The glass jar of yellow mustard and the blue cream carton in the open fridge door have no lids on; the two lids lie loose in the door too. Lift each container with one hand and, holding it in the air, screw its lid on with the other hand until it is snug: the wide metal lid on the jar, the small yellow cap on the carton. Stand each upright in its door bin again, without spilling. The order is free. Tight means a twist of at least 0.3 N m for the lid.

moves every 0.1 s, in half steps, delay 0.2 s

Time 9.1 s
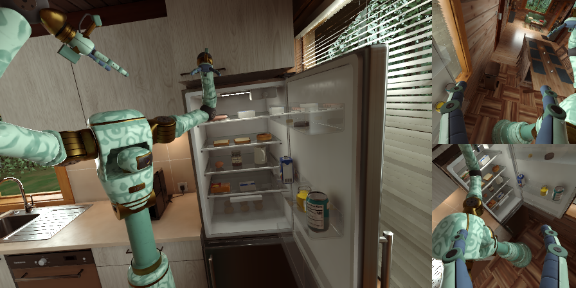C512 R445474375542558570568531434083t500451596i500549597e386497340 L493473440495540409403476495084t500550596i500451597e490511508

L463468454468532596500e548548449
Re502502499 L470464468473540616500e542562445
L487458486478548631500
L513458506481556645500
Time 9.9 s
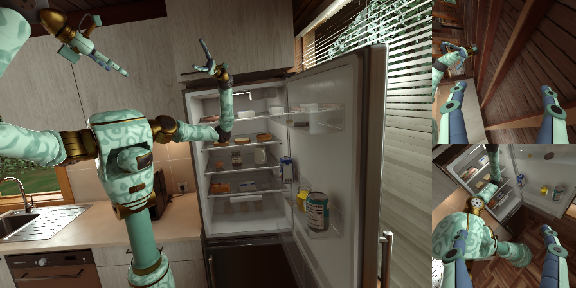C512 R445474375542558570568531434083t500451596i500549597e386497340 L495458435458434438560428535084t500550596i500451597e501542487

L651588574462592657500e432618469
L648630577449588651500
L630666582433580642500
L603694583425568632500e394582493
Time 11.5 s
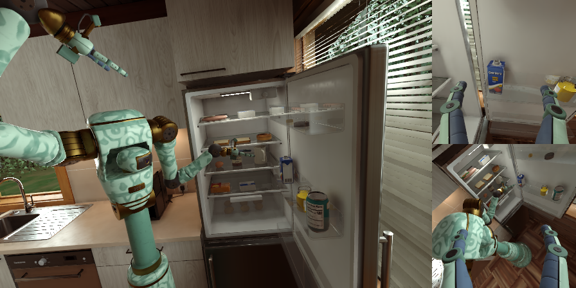C512 R444475375542558570568531434083t500450596i500549597e386497340 L534563486598519501501500400084t500550596i500451597e436584482

hold
hold
hold
L497498503
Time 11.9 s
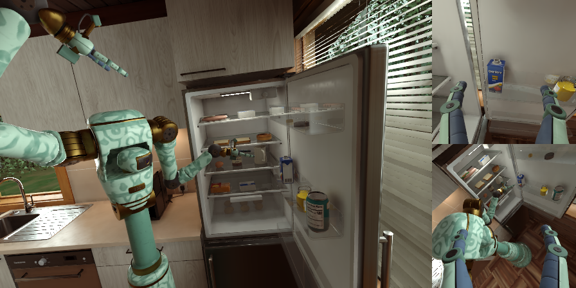C512 R445474375542558570568531434083t500450596i500549597e386497340 L534563486598519501501500400084t500550596i500451597e436585482

L497496503
hold
hold
hold
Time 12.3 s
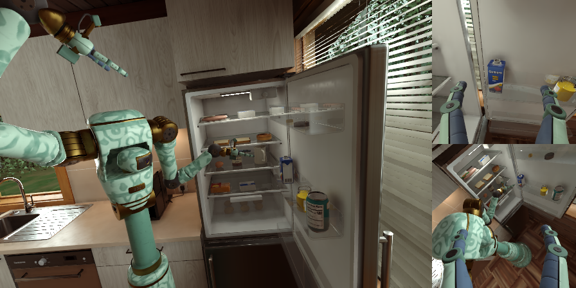C512 R444474375542558570568531434083t500451596i500549597e386497340 L534563487598519501501500400084t500550596i500451597e436584483

L515508507499502503500
L536518513500502506500
L562530519501504510500
L580538523500508513500
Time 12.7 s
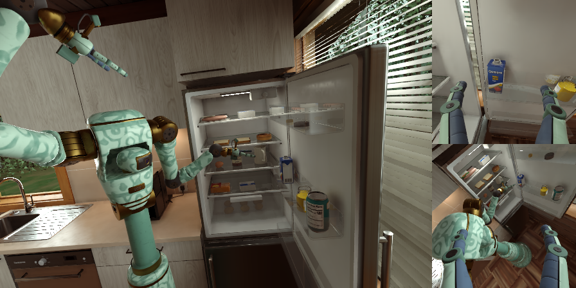C512 R444474375542558570568531434083t500450596i500549597e386497340 L538565488598521500500500400084t500550596i500451597e440584484

L587542525501508515500
L583540524501508515500
L566532519500506511500e561472528
L545522514500504506500
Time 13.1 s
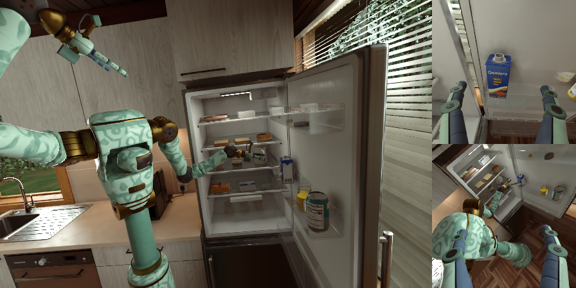C512 R445474375542558570568531434083t500450596i500549597e386498340 L556574492595531495494500400084t500550596i500451597e455580491

L522512507
L503502503501500502500
hold
hold
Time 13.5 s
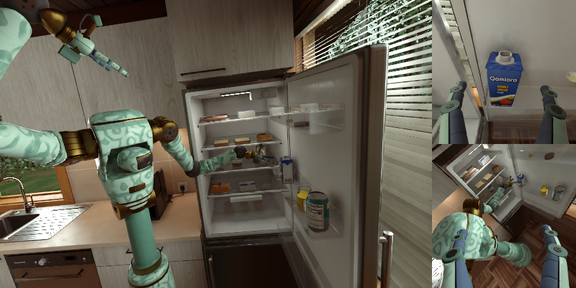C512 R445474375542558570568531434083t500450596i500549597e386497340 L563577494594534493493500400084t500550596i500451597e461577493

hold
hold
hold
L496498499
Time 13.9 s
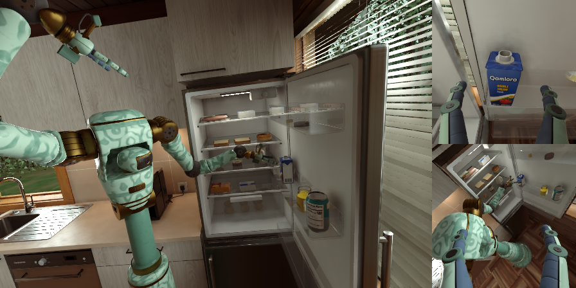C512 R445474375542558570568531434083t500450596i500549597e386497340 L563577494594534493493500400084t500550596i500451597e461577493

hold
hold
hold
L513506500t500495500i500505500
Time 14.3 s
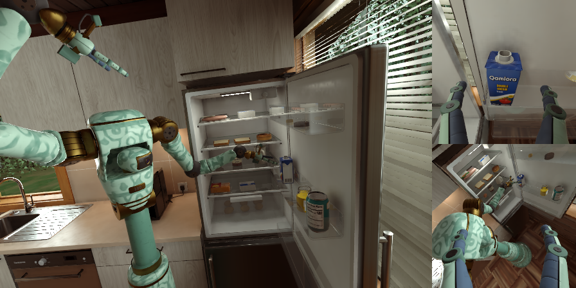C512 R445474375542558570568531434083t500450596i500549597e386497340 L563577494594534493493500400084t500550596i500451597e461577493

L532512500
L542516498t500495500i500505500
L544518499t500496500i500504500
L540514499t500496500i500504500
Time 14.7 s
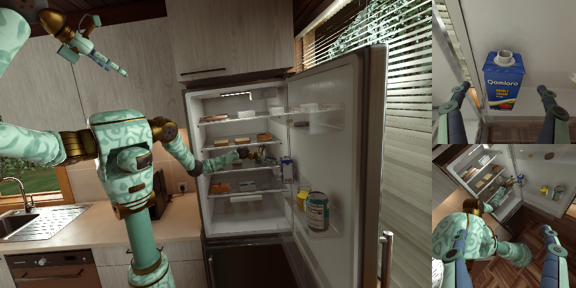C512 R445474375542558570568531434083t500450596i500549597e386497340 L569580493594535493493500400078t500545597i500456597e466576492

L534510499i500504500
L517504500t500497500i500504500
Li500504500
Lt500497500i500504500
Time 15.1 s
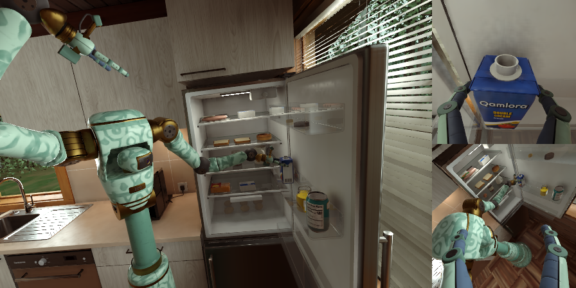C512 R445474375542558570568531434083t500450596i500549597e386497340 L576583493594535493493500400069t500540597i500461597e473573491

L496498499i500504500
Lt500497500i500504500
Lt500497500i500504500
Lt500502500i500504500
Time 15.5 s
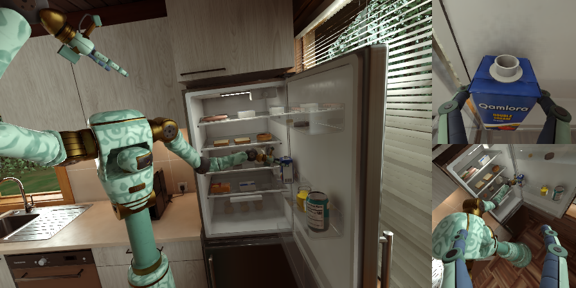C512 R445474375542558570568531434083t500450596i500549597e386497340 L576583493594534493493500400061t500537597i500465597e473573491

Li500504500
Li500505500
Lt500497500i500503500
Lt500490500i500511499
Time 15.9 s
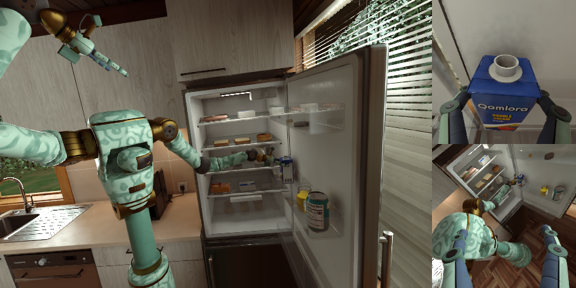C512 R445474375542558570568531434083t500450596i500549597e386497340 L576583493594534493493500400059t500539597i500469597e473573491

Lt500483499i500520496
Lt500482498i500525494
hold
R498502501502500499500 L496494501t500481497i500527493
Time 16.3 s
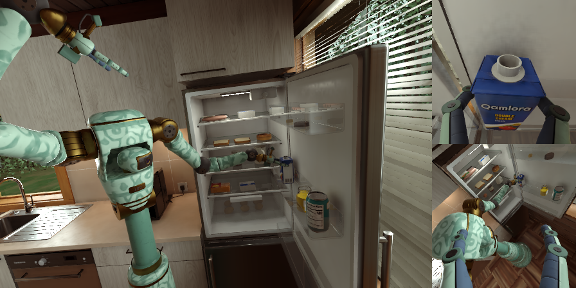C512 R445474375542558570568531434083t500450596i500549597e386497340 L576583493594535493493500400050t500532597i500472596e473573491

R507512495512504504500 L496478501
R520524491525508510500 L496458499
R535542484539512516500 L496432499i500527492
R546556480552514520500 L495416498
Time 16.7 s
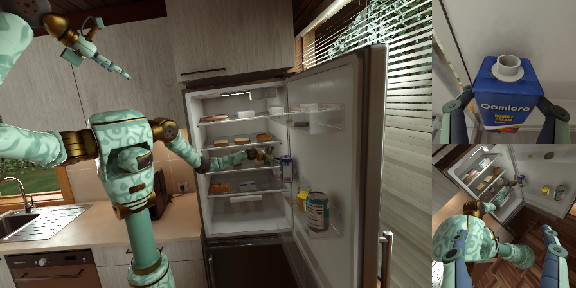C512 R448477374542553574565539435083t500450596i500549597e386501339 L576579493594535493493500400049t500532596i500472596e473572491

R548564479555516523500 L486416490499502498500e509486514
R544566480555518525500 L476430479499504498500
R538566482555518525500e498560494 L453454457500510500500
R536568481554516526500e495556498 L432478433500514500500
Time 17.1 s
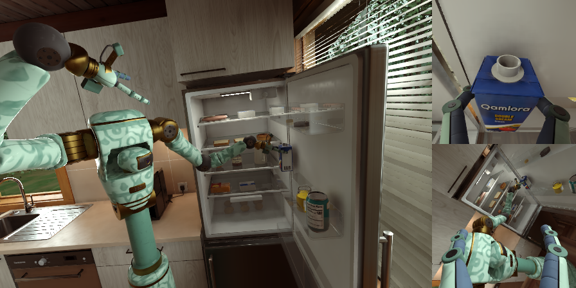C512 R459490370544529585548572450083t500450596i500549597e387514336 L575563491594534492491500400049t500532596i500472596e474570494

R531572481554516528500 L422488421500514500500
R529574481554518528500 L424492416500516500500
R526578484553518530500 L435496411500520500500
R525578487553518530500 L445500405499524498500
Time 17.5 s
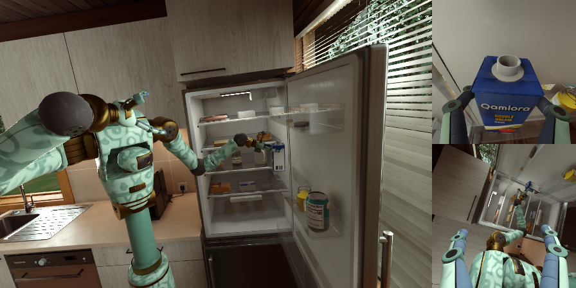C512 R467505366552503585526594480083t500450596i500549597e386527336 L560560474592535482481500402049t500532596i500472596e466576491

R521580486553518530500 L453502402499526498500e489512487
R515584488551516531500 L459502400500528500500e498508488
R509586490551516531500 L461502399500528500500e503508480
R506588492551518531500 L460502398500528500500e506508475
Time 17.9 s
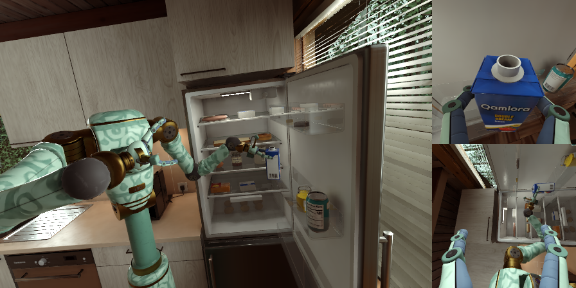C512 R472523363564485575503598518083t500450596i500549597e382540339 L550561453587534465463500407049t500532596i500472596e462580488

R502592493551520531500 L458504398500528500500e508508474
R499594496551518531500 L457506401500530500500e508508474
R493594498551518531500 L448510406498530501500e500508477
R488596502551518531500 L439516411498530501500e493508479
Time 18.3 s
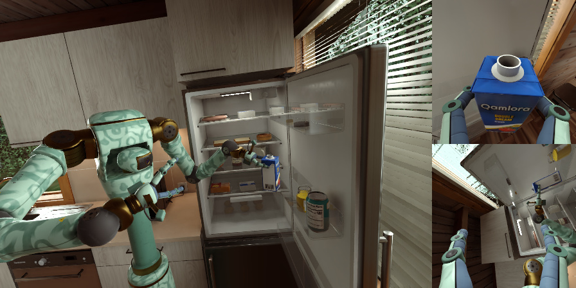C512 R474543361578475557487583554083t500450596i500549597e377551343 L541562430578534447444500417049t500532596i500472596e463581482

R481598507549520532500 L434518415500530500500e489510481
R476600510549520532500 L434520415499530498500e491510480
R470602512550520533500 L435520417500530500500
R467600516550520533500 L435520417500530500500
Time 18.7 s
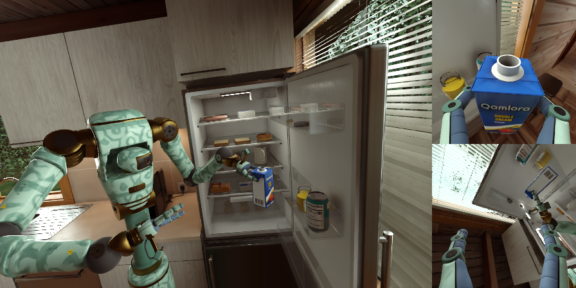C512 R471565361591478535480552583083t500450596i500549597e370562351 L528567411564534431427500432049t500532596i500472596e461583478

R460600520550522533500 L433520418500532500500
R455598524547522532500 L428520421500532500500
R459580523538518525500 L419520433500530500500
R469556519527512518500 L414522441500530500500
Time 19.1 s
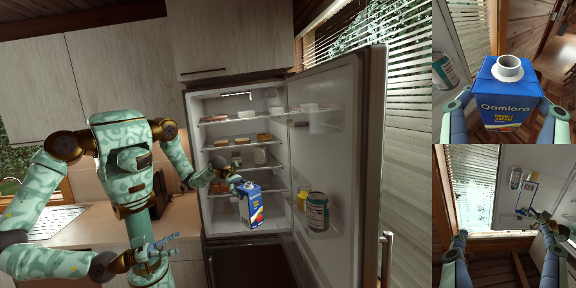C512 R463587364599493514487513598083t500450596i500549597e361570362 L513572392547535419413500450049t500532596i500472596e459585473

R483528512514506510500 L409522445500532500500
R495508504 L407520446498532501500
L409520447498532501500
L412520448500530500500
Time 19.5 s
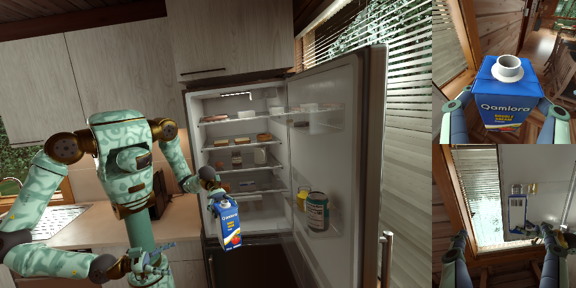C512 R459595367600500508492500600083t500450596i500549597e357573367 L493577379527534410404500472049t500532596i500472596e455587469

L427516460500524500500
L446510472500518500500e502500489
L470506487500510500500
hold
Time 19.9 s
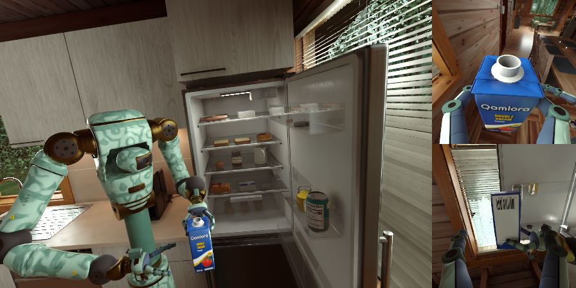C512 R459595366600499508492500600083t500450596i500549597e357573367 L478581369510534407401500490049t500532596i500472596e454587466

hold
hold
L499496504
hold
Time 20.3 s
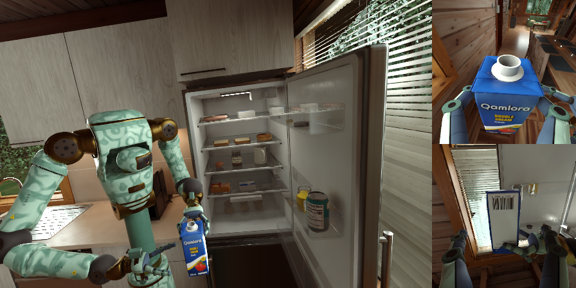C512 R459595366600500508492500600083t500450596i500549597e357573367 L476581369508534407400500491049t500532596i500472596e454587466

R498498505
hold
hold
hold
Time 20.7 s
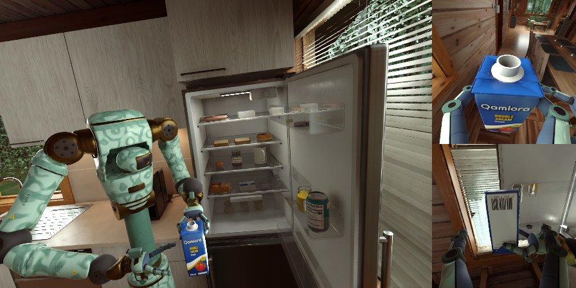C512 R459595367600499508492500600083t500450596i500549597e357573367 L476581369508534407400500491049t500532596i500472596e454587466

R520498503t500505500i500495500
R541498503
R552498503t500505500i500496500
R553498505t500504500i500496500
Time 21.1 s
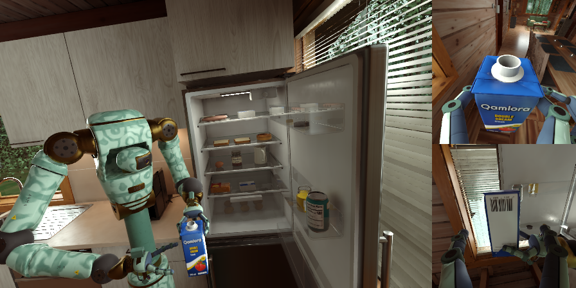C512 R463595367600499508492500600080t500454597i500545597e361574367 L476581369509534407400500491049t500532596i500472596e454587466

R551498507t500504500i500496500
R547500507i500496500
R541500507t500503500i500496500
R534498505i500496500
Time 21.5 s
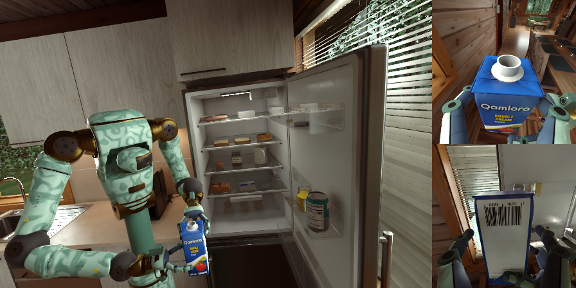C512 R475595367600499508492500600070t500459597i500540597e371577367 L477581369509534407400500491049t500532596i500472596e454587466

R518498504t500502500i500496500
R505498502t500502500i500496500
Rt500503500i500496500
Rt500503500i500496500
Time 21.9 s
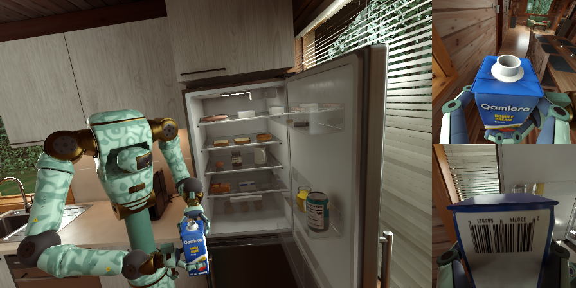C512 R480595368600499508492500600063t500462597i500536597e376577367 L477581369508534407400500491049t500532596i500472596e454587466

Rt500498500i500496500
Ri500496500
Ri500496500
Ri500496500
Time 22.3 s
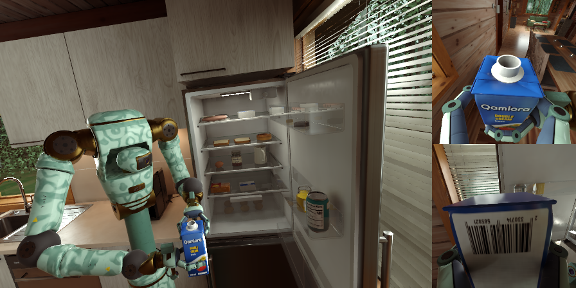C512 R479595368600500508492500600059t500462597i500532597e376577367 L476581369508534407400500491049t500532596i500472596e454587466

Rt500504500i500498500
Rt500512500i500487499
Rt500520499i500476495
Rt500523496i500469490
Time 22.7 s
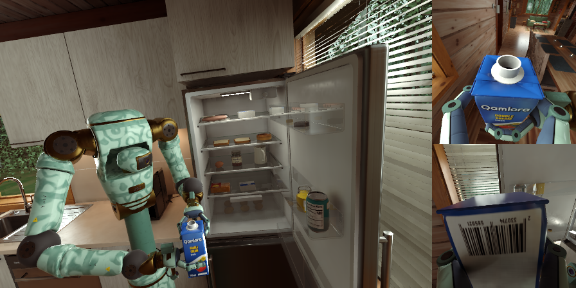C512 R479595368600500508492500600053t500465597i500529597e376577367 L477581369508534406400500491049t500532596i500472596e454587466

Ri500469490
Rt500524495i500467488
Rt500523495
hold
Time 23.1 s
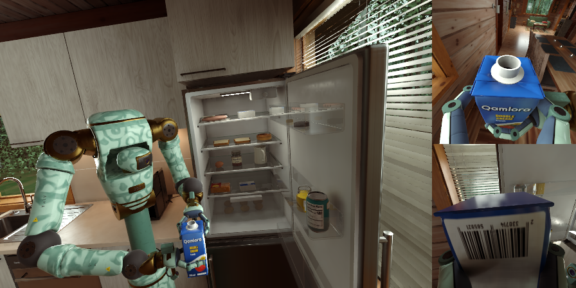C512 R480595368600500508492500600048t500469596i500527597e376578367 L476581369508534406400499491049t500532596i500473596e454587466

Rt500522496
hold
R497498503
hold
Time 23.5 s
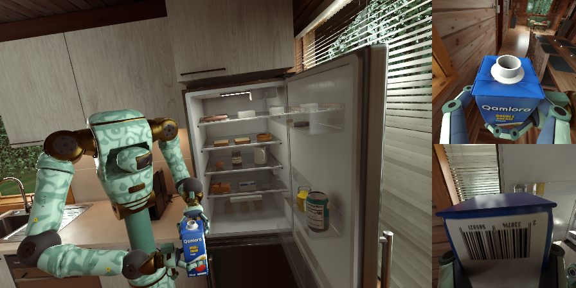C512 R480595368600500508492500600047t500469596i500527597e376578367 L476581369509534406400499491049t500532596i500473596e454587466

hold
hold
Lt500490500i500514498
Lt500499500i500500501
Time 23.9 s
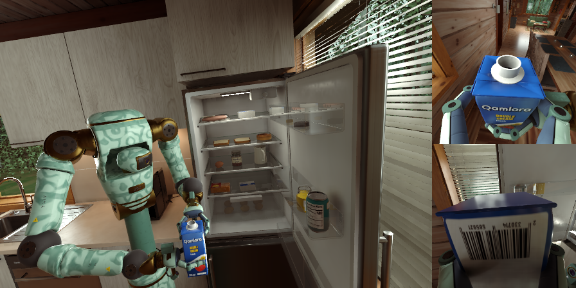C512 R480595368600500508492500600047t500469596i500527597e376578367 L476581369509534407400499491049t500532596i500473596e454587466

Lt500502500i500498500
Lt500504500i500496500
Lt500509500i500489500
L499500503t500512500i500484500
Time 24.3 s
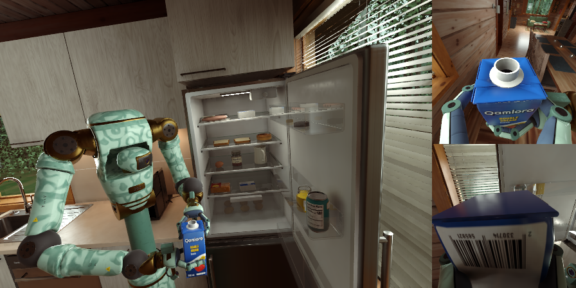C512 R479595368600500508492500600041t500472596i500523596e376578367 L477581369509534406400500491056t500536596i500470597e454587466

Lt500512499i500488500
Lt500508498
Lt500501500
Lt500495501
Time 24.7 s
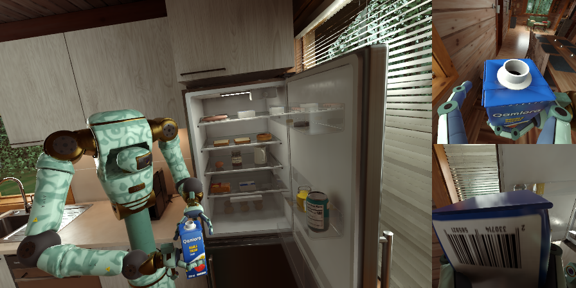C512 R479595368600499508492500600041t500472596i500523596e376577367 L477581369509534406400500491084t500550595i500456597e454587466

hold
hold
Lt500498500
hold
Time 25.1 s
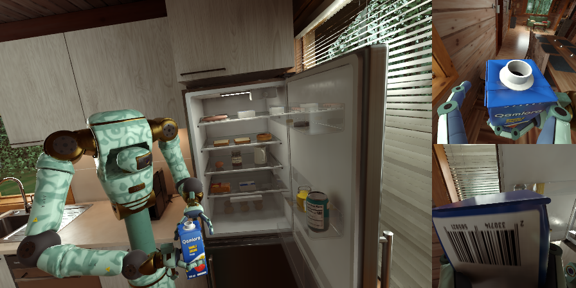C512 R479595368600499508492500600041t500472596i500523596e376577367 L477581369509534406400500491079t500546596i500456597e454587466

L497490503
L498472507
L500450513
L503430520500498500500
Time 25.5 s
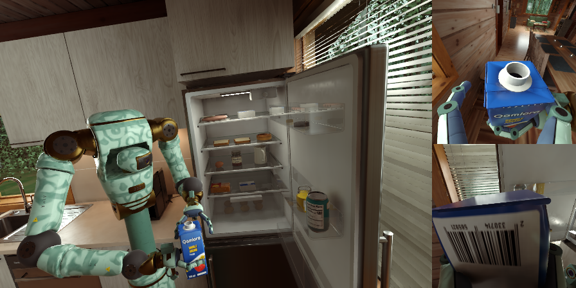C512 R479595368600499508492500600041t500472596i500523596e376577367 L476578369508534406400500491078t500544596i500456597e454587465

L516422526504492501500
L537422532510484503500
L556426538512474504500
L571430541517466505500
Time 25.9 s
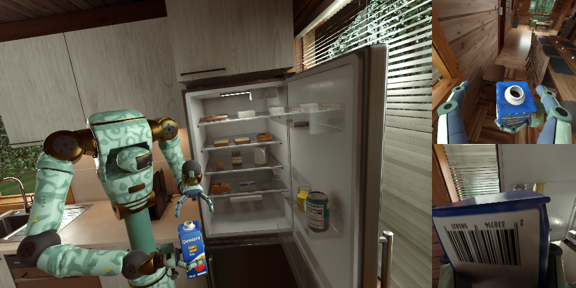C512 R479595368600499508492500600041t500472596i500523596e376577367 L481563374514538408401499485078t500544596i500456597e459586460

L581432544519464506500
L584434547520462508500
L579434551518462509500
L575434556515462507500e581444470
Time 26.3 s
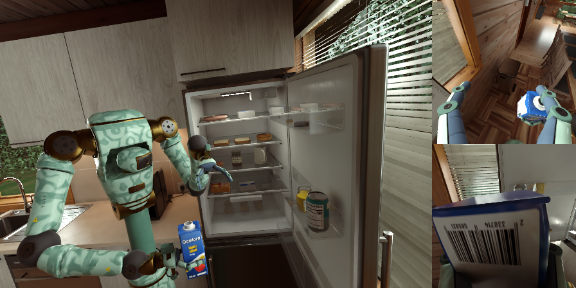C512 R479595368600499508492500600041t500472596i500523596e376577367 L498549383534550421409498459078t500544596i500456597e473580449

L569434563513464508500e592432504
L563434571512464509500e598420538
L559434579509464507500e591410561
L556434582507464508500e582400584
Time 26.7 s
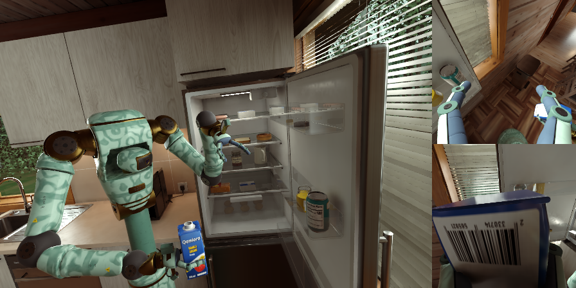C512 R479595368600499508492500600041t500472596i500523596e376578367 L514535396551560438423498436078t500544596i500456597e492566450

L552436581507464508500e565394594
L552436581507464508500e544394589
L551434580507466508500e526400580
L551434580505466509500e512408566
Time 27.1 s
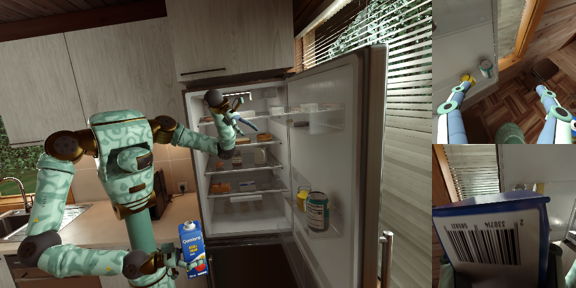C512 R480595368600499508492500600041t500472596i500523596e375578367 L527521414561566457443498418078t500544596i500456597e506544468

L556438580505466509500e503420556
L559446579505468509500e497432546
L563456577505470509500e495444534
Re503498497 L569466577506470511500e494452525
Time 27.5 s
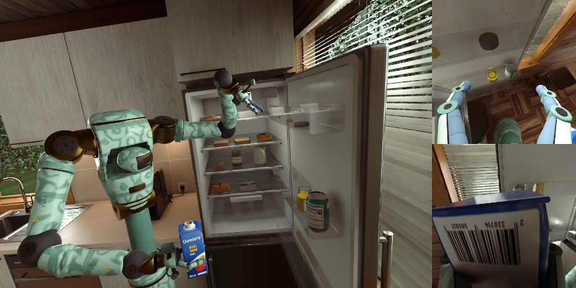C512 R480595368600499508492500600041t500472596i500523596e376578367 L540508432565572475466499406078t500544596i500456597e507526481

Re501498497 L576474577504472511500e495458517
L580478578502474512500e497468499
L571482569501478510500
L555486553503482508500
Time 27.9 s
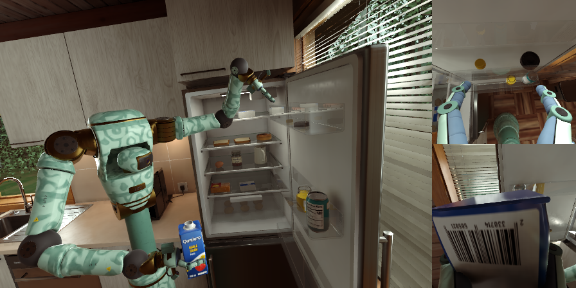C512 R480595368600499508492500600041t500472596i500523596e376578367 L557503449561578491486499401078t500544596i500456597e506517485

L533492533502490506500
L509496514501496502500
hold
hold
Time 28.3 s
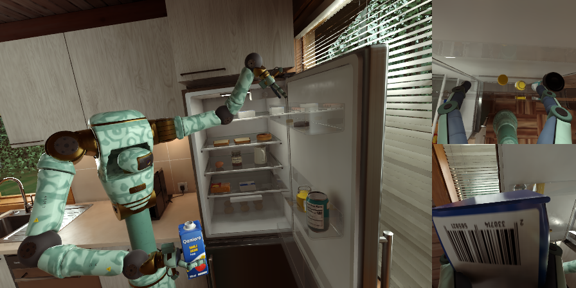C512 R480595368600499508492500600041t500472596i500523596e375578367 L566501457558581497495500400078t500544596i500456597e507514482

hold
L496498499
hold
hold
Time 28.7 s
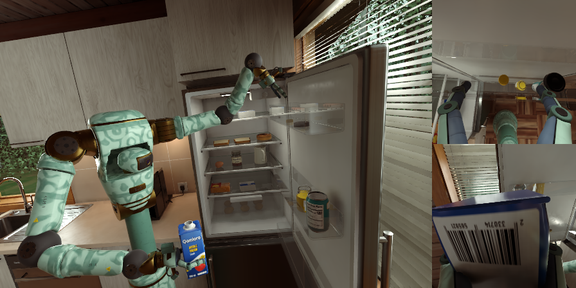C512 R480595368600499508492500600041t500472596i500523596e375578367 L565501457558581497495500400078t500544596i500456597e507514482

L494496500
hold
hold
L512518498501500510500t500495500i500505500
